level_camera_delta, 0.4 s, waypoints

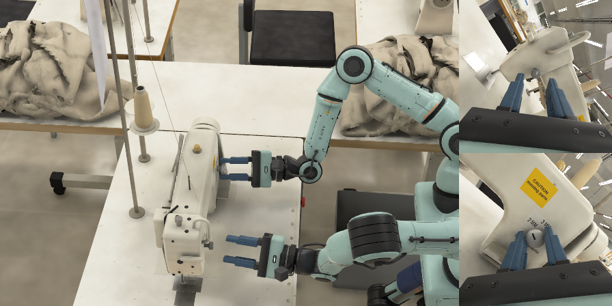R -41 1359 1464, -100 -6 -4, 2 -79 62, 32. L -25 1352 1180, -98 -4 20, 15 -81 57, 38. Camera 1478, -1 67 75, 100 2 0

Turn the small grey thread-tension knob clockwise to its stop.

R550503500503500500517 L468496504500500500500
